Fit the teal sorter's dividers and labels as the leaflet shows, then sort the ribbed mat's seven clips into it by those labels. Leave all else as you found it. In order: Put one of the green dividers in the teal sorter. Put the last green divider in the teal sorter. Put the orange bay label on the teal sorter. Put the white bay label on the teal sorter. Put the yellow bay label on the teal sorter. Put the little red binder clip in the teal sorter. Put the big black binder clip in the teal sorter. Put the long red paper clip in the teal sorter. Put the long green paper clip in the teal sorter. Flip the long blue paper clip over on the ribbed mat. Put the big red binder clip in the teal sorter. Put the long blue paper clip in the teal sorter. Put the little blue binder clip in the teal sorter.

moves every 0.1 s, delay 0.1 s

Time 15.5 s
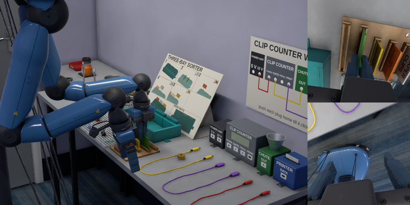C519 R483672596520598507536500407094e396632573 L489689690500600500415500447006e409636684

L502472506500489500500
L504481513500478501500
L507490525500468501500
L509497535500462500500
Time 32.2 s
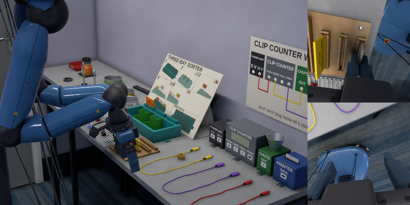C519 R483672596520598507536500407094e396632573 L468696677500600500415500447006e388638682

L500473500
L500467500
L502465503
L505468510
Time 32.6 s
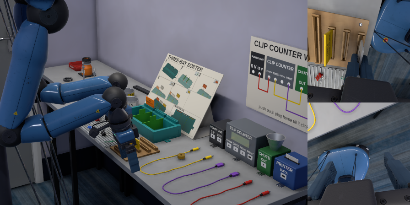C519 R483672596520598507536500407094e396632573 L468684677501600500415501447006e389638682

L514480525
L522493539
L527499548
L530500552
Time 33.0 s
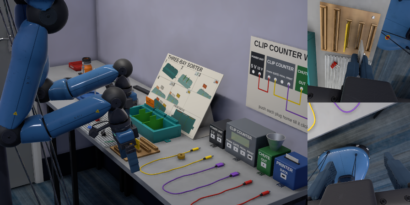C519 R483672596520598507536500407094e396632573 L475676690500600499415500447006e400638683

L530500553
L530500554
L530500554
L530500554
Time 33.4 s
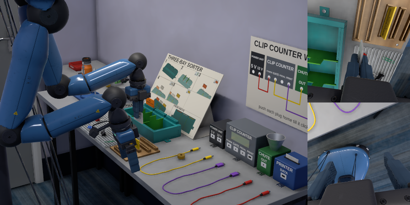C519 R483672596520598507536500407094e396632573 L488676714500600499415500447006e416634691

L530500554
L530500553
L529500552
L527501548
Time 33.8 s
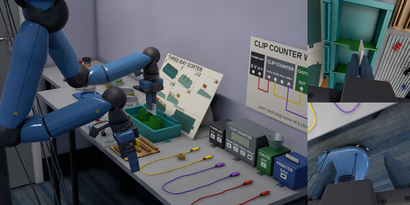C519 R483672596520598507536500407094e396632573 L501677738500600499415500447006e432625704

L519507533
L511513518
L504511508
hold
